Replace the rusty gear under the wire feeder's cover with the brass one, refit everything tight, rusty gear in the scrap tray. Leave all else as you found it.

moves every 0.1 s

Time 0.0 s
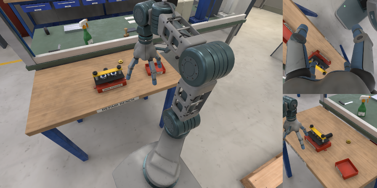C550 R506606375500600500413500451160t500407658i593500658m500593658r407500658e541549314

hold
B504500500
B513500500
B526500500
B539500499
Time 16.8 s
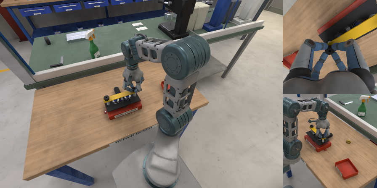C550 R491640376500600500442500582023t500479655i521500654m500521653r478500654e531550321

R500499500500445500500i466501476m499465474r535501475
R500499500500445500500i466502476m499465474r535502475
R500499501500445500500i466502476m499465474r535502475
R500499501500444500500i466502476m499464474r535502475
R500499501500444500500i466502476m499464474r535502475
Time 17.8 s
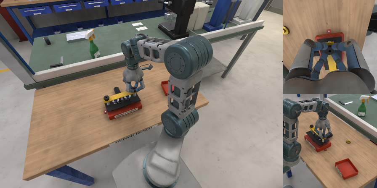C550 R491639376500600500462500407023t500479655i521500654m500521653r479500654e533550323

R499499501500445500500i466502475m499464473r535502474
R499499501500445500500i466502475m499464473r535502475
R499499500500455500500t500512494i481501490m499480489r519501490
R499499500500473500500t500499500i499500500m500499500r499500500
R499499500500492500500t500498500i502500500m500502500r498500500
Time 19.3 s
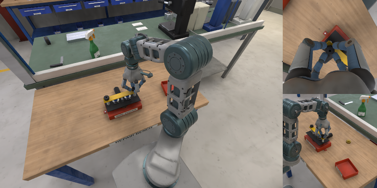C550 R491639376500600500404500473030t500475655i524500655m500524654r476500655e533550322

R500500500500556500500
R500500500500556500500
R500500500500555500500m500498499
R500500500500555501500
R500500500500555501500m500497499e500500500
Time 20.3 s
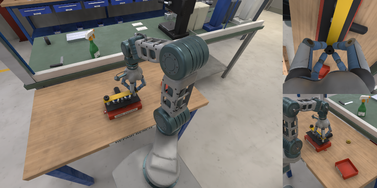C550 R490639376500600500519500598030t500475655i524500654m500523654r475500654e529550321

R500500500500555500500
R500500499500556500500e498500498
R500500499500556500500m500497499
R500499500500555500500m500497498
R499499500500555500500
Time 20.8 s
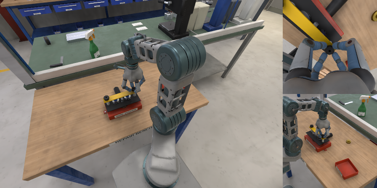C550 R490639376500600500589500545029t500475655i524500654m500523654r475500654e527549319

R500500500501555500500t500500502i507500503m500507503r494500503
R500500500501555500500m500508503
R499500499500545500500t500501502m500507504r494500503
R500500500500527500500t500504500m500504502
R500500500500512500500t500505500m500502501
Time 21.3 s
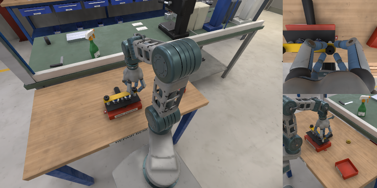C550 R491639376500600500592500462035t500477657i531500657m500531657r469500658e523549317

Rt500505500
Rt500500499i499500500m500499500r502500500
Rt500511494i482500493m500481492r520500492
Rt500521487i466500481m500464480r536500480
R501500500500496500500t500529481i458500471m500457470r543500470
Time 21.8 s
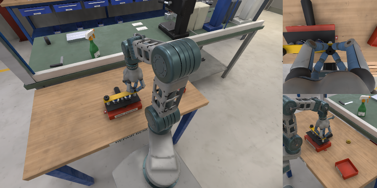C550 R490639376500600500592500461023t500481655i521500654m500523654r479500654e523549317

R501499500500489500500i466500476m500463474r535500474
R501498500500475500500t500526483i467500477r535500475e507500504
R501498500500459500500
R501498500500448500500
R501498500500445500500
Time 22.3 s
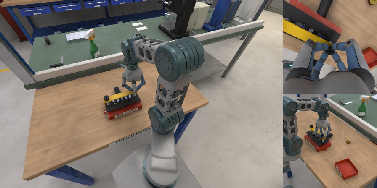C550 R490639376500600500597500525022t500481655i521500653m500522654r479500654e526549319

R501498500500445500500
R501498501500445500500
R501498501500444500500
R501498501500444501500
R501498502500445501500
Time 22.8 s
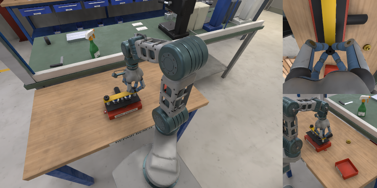C550 R491639376500600500529500596022t500481655i521500653m500522654r479500654e529549320

R500498502500445500500
R500498502500445500500
R500498502500444501500
R499498502501444501500
R499498502501445500500
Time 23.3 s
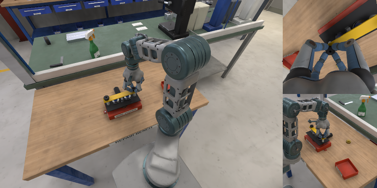C550 R491639376500600500434500575022t500481655i521500653m500522654r479500654e530550321

R499498501500445500500
R499498501500444500500
R498498501500444500500
R498498501500445500500
R498498500500445501500i467499478r534499476
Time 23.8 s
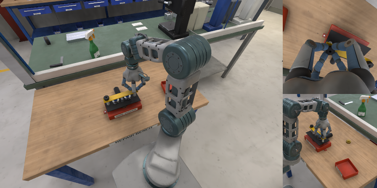C550 R491639376500600499401500484022t500481655i521500653m500522654r479500654e531550322

R498498500500444501500
R498498500500444500500
R498497500501445500500
R499497499501445500500
R499497499500444500500
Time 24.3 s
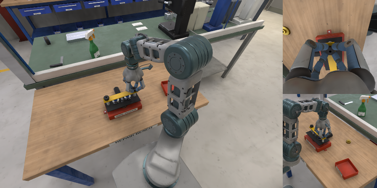C550 R491639376500600500462500408022t500481655i521500654m500522654r479500654e533550322

R499496499500444500500
R499496499500445501500
R499496499500455501500
R500495499500472500500
R500495499500487500500t500526483i467499478r534499476
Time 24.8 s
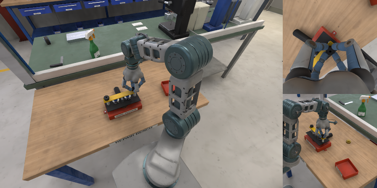C550 R491639376500600500536500407022t500481655i521500654m500522654r479500654e533551323

Ri467499478r534499476
Ri467499478m499463474r534499476
Ri467499478m499463474r534499476
Ri467499478m499463474r534499476
R500496499500498500500t500514492i482499490m500480489r519499490
R500498499500494500500t500500499i500500499m500500499r501500500
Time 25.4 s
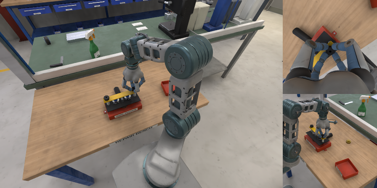C550 R491639376500600500540500408023t500481655i521500654m500523655r479500654e533551323

R500499499500498500500t500498500i502500500m500502500r498500500
R500499499500508500500t500496500i504500500m500504500r496500500
R500499499500524500500e503501500
R501500499500541500500
R501500499500552500500m500499500r500500499
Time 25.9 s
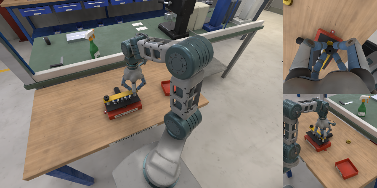C550 R490639376500600500499500400032t500476655i526500654m500527655r475500655e534551323

R500500500500555500500i499500500m500498500r501500500
R500500500500555500500i498500500
R501500500500555500500i497500500
R500500500500555500500m500499500
R499500500500555500500t500496501i502500501m500502501r498500501
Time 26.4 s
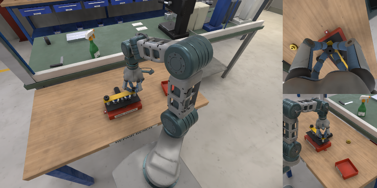C550 R491639376500600500415500448030t500476655i524500654m500525655r476500655e533550322

R500500500499555500500i503500501r497500501
R499500500499555500500
R500500500500555500500i502500501e500500500
R500500500500555500500t500498500i503500501m500503501r497500501
R501500500500556500500t500497501i504500502m500504502r497500502
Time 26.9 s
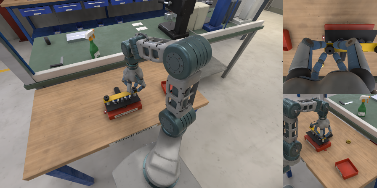C550 R490639376500600500411500545037t500471656i528500656m500528656r472500656e532550322

R500500500500555500500r496500502
R500500500500555500500i503500501
R500499500500555500500
R500500500500555500500m500501500
R499500500500555500500e498500499
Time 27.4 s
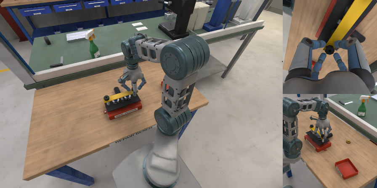C550 R491639376500600500492500600042t500469657i531500657m500531657r469500657e530550321

R500500500500555500500
R501500500500555500500
R500500500500555500500
R499500500500555500500t500499500
R500500500500555500500
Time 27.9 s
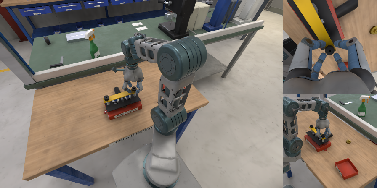C550 R490639376500600500580500559043t500469657i531500657m500531657r469500657e527549320

R500500500500555500500e497500497
R500499500500555500500t500504500i496500500m500496500r505500500
R501499500500555500500
R500500500500545500500t500504500i496500500m500496500r505500500
R499500500500527500500t500504500i496500500m500496500r505500500
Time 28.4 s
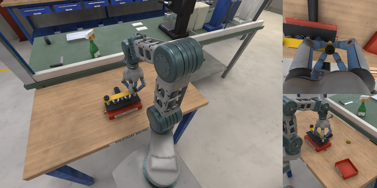C550 R491639376500600500596500473035t500473657i527500657m500527657r474500658e525549318

R500500500500512500500t500504500i496500500m500496500r505500500
Rt500504500i496500500m500496500r505500500
R500500500501496500500t500504500i496500500m500496500r501500500
R500500500500488500500t500504500i496500500m500495500
R500500500500475500500t500500501i495500500m500501500
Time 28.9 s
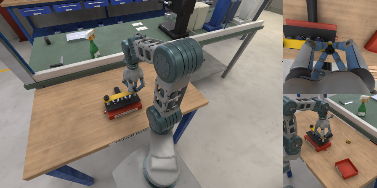C550 R491639376500600500598500479027t500477658i523500658m500523658r476500658e524549317

R500500500500460500500t500510495i485500492m500484492r518500491
R500500500500450500500t500518489i473500484m500472483r531500482
R500500500500446500500t500526483i462500473m500461473r541500472
R500499500500445500500t500527483i460500470m500459470r543500469e509500505
R500499500500445500500t500528482i459500468m500458468r544500467
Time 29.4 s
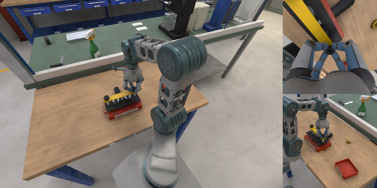C550 R491639376500600500575500566023t500480656i521500656m500521656r479500657e528549319

R500499500500446500500
R500499501500446500500r543500467
R500499501500445501500
R500499501500445501500
R500499501500446500500
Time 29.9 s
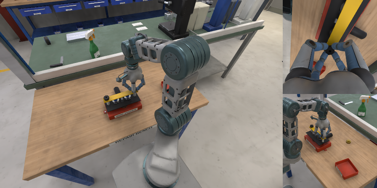C550 R491639376500600500484500599022t500480656i521500656m500521656r479500657e530550321

R500499501500446500500
R500499501500446500500
R500499501500445500500
R499499501500445500500
R499499501500446500500
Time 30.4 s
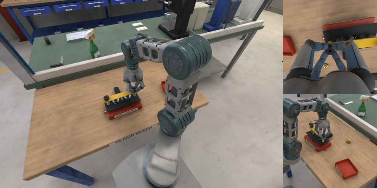C550 R491639376500600500413500549022t500480656i521500656m500521656r479500657e531550322

R499499500500446500500
R499499500500446500500
R499499500500445500500
R499499500500445500500
R499498500500445500500
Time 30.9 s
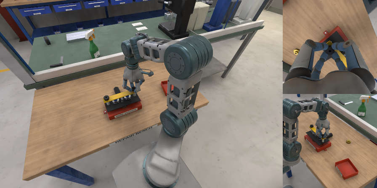C550 R491639376500600500417500444022t500480656i521500656m500521656r479500657e533550322

R499498500500446500500
R499498500500446500500
R499497500500445500500
R500497500501445500500
R500497500501446500500
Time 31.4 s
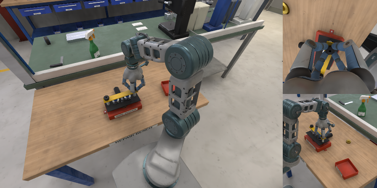C550 R491639376500600500493500400022t500480656i521500656m500521656r479500657e533551323

R500496500500456500500
R500496500500473500500
R500496500501488500500
R500496500501496500500
Rt500527483
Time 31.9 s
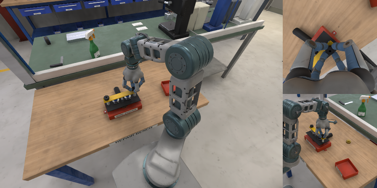C550 R491639376500600500537500407022t500480656i521500656m500521656r479500657e534551323

hold
hold
R500498500500496500500t500514493i476500487m500476487r524500487
R500499500500494500500t500501500i499500500m500501500r501500500
R500499500500502500500t500498500i502500500m500502500r498500500
R500499500500515500500t500496500i504500500m500504500r496500500
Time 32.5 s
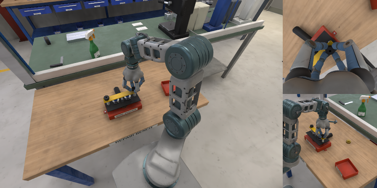C550 R491639376500600500541500409025t500478656i522500657m500523657r478500658e533551323

R500500499500533500500t500492499i507500499m500506499r492500499e502501501
R500500499500547500500t500491501i508500500m500508500r491500500
R501500499500554500500t500494501i506500500r494500500
R500501500500555500500m500503500
R499501500500555500500m500500501
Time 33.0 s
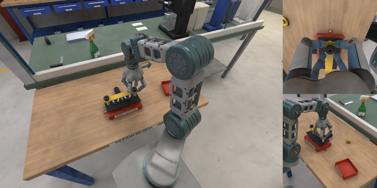C550 R491639376500600500460500408044t500469657i531500657m500532657r469500657e534551323

R500500500500555500500
R500500500499556500500
R500500500499556500500
R500500500500555500500
R500500500500555500500
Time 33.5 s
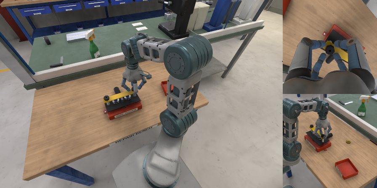C550 R490639376500600500401500486043t500469657i531500657m500531658r469500657e532550322

R500499500500555500500
R500500500500555500500e500500501
R500500500500555500500
R501500500500555500500
R499500500499555500500
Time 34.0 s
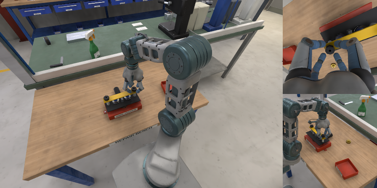C550 R491639376500600500436500577043t500469657i531500657m500531658r469500657e531550322

R499500500500555500500
R500500500500555500500
R501500500500555500500
R500500500500555500500
R500499500500555500500
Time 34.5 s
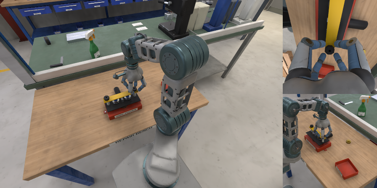C550 R491639376500600500532500595043t500469657i531500657m500531658r469500657e529550320

R500499500500555500500
R500500500500555500500e498500497
R500500500501555500500
R501500500500555500500t500504500i496500500m500494499r505500500
R499500500500555500500
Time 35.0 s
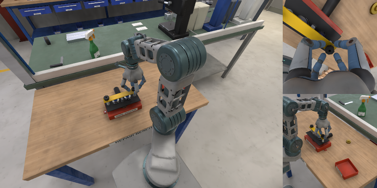C550 R491639376500600500597500523042t500470657i531500657m500530658r469500657e526549319

R499500500500552500500t500504500
R500500499500536500500t500504500i496500500m500496500r505500500
R500500500500519500500t500504500i496500500m500496500r505500500
Rt500504500i496500500
R500500500t500504500i496500500m500496500r505500500
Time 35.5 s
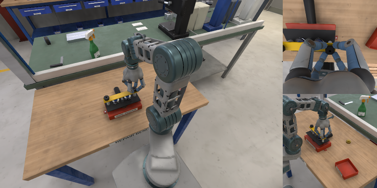C550 R490639376500600500594500467028t500476657i525500657m500524657r476500657e524549317

R500500500500492500500t500504500i496500500m500501500r499500500
R500500500500482500500t500499500i496500500r499500500
R500500500500467500500t500505498i492500497m500490496r510500496e508500504
R500500500500453500500t500517491i475500486m500471485r528500485
R500500500500447500500t500527483i461500472m500458472r542500471
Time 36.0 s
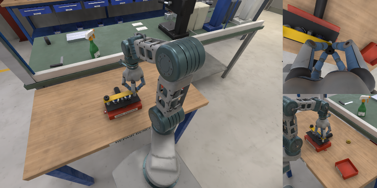C550 R490639376500600500599500512024t500479657i521500657m500522657r478500657e526549319

R500499500500446500500t500529481i458500467m500457468r544500467
R500499500500445500500i459500468
R500499500500445500500
R500499500500446501500
R500499501500446501500
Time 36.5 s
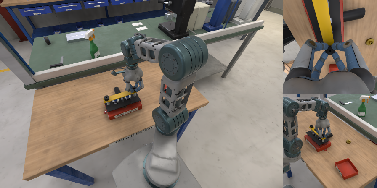C550 R491639376500600500543500590022t500480656i520500656m500521657r479500657e529550320

R500499501500445500500
R500499501500445500500
R500499501500446500500
R500499501500446500500
R500499501499446500500
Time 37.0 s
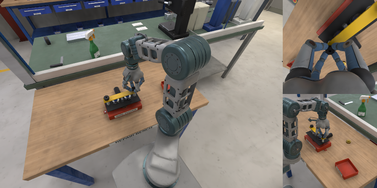C550 R491639376500600501456500590022t500480656i521500656m500521657r479500657e531550321

R500499501499446500500
R499499501500445500500
R499499501500445500500
R499499500500446500500
R499499500500446500500
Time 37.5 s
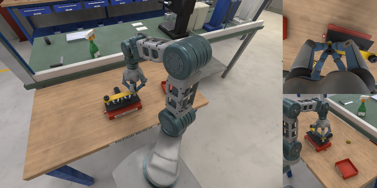C550 R491639376500600500400500501022t500480656i521500656m500521657r479500657e532550322

R499499500500445500500
R499499500500445500500
R499498500500446500500
R499498500500446500500
R499498500500445500500
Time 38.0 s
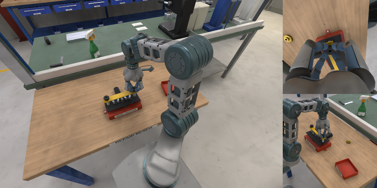C550 R491639376500600500445500417022t500480656i521500656m500521657r479500657e533550322

R499497500500445500500t500527483m501457467
R499497500501445500500
R500497500501449500500
R500496500501464500500
R500496500500481500500
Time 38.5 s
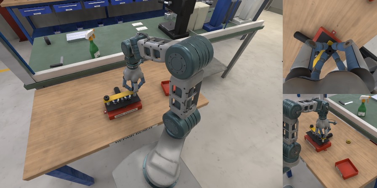C550 R491639376500600500531500405022t500480656i521500656m500521657r479500657e534551323

R500496500500493500500
hold
Ri459499469m501457467r543499466
Ri459499469m501457467r543499466
R500496500501499500500t500521488i467499478m501466477r535499477
R500498500501496500500t500507497i488500494m500487494r513500494
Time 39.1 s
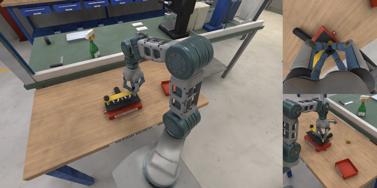C550 R491639376500600500538500408023t500480656i521500656m500521657r479500657e534551323

R500499500500495500500t500499500i501500500m500501500r499500500
R500499500500503500500t500497500i503500500m500503500r497500500e502502502
R500500500500515500500t500495500i505500500m500505500r495500500
R500500499500533500500t500491501i508500500m500508500r491500500
R499500500500547500500r492500500
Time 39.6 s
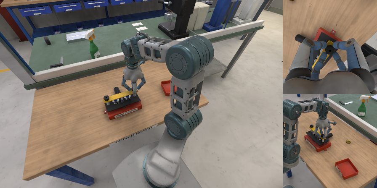C550 R490638376500600500509500400037t500472657i528500657m500528657r472500657e534551323

R500501500500553500500r495500500
R501500499500555500500m500502500
R500500499500556500500
R500500500499555500500
R500500500499555500500
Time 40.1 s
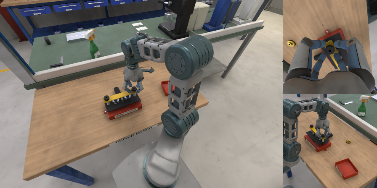C550 R491638376500600500427500432044t500469657i531500657m500532657r469500657e533550323

R500500500500555500500
R500500500500555499500e500500501
R500500500500555500500
R501500500500555500500
R500500500500555500500
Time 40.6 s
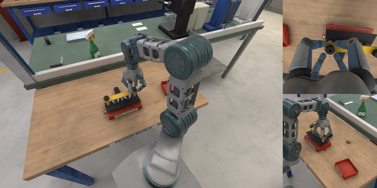C550 R491639376500600500404500526044t500469657i531500657m500532657r469500657e532550322

R499500500500555500500
R500500500500555501500
R500500500500555501500
R500500500500555500500
R500500500500555500500
